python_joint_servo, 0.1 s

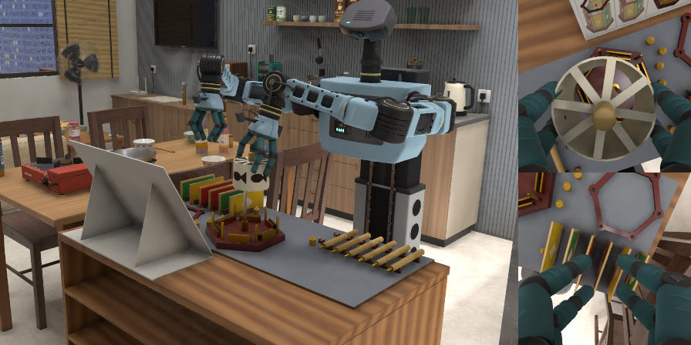R joints 72 85 -49 119 97 -101 106, 404 -355 239, 16 6 -98, 33 -94 0, 24, tips 19 -20 131, 19 20 131, -19 20 131, -19 -20 131. L joints 92 9 -77 86 74 -92 145, 509 -60 219, 32 -12 -94, -35 -94 0, 83, tips 19 50 131, 19 -50 131, -19 -50 131, -19 49 131. Torso joints 693. Base. Camera 1582 962 590, -71 -66 -25, -68 73 2
right.servo_j([1.260, 1.484, -0.858, 2.083, 1.699, -1.765, 1.842])
right.gripper.move(0.024)
right.move_thumb(0.019, -0.020, 0.131)
right.move_index(0.019, 0.020, 0.131)
right.move_middle(-0.019, 0.020, 0.131)
right.move_ring(-0.019, -0.020, 0.131)
left.servo_j([1.608, 0.154, -1.348, 1.501, 1.300, -1.606, 2.533])
left.gripper.move(0.083)
left.move_thumb(0.019, 0.050, 0.131)
left.move_index(0.019, -0.050, 0.131)
left.move_middle(-0.019, -0.050, 0.131)
left.move_ring(-0.019, 0.049, 0.131)
torso.move(0.693)
base.move(0.000, 0.000, 0.000)

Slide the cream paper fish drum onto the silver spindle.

right.servo_j([1.260, 1.482, -0.858, 2.084, 1.699, -1.765, 1.843])
right.move_thumb(0.019, -0.021, 0.131)
right.move_index(0.019, 0.021, 0.131)
right.move_middle(-0.019, 0.021, 0.131)
left.servo_j([1.604, 0.082, -1.358, 1.450, 1.279, -1.591, 2.553])
left.gripper.move(0.069)
left.move_thumb(0.018, 0.044, 0.132)
left.move_index(0.019, -0.038, 0.132)
left.move_middle(-0.019, -0.037, 0.132)
left.move_ring(-0.019, 0.037, 0.132)
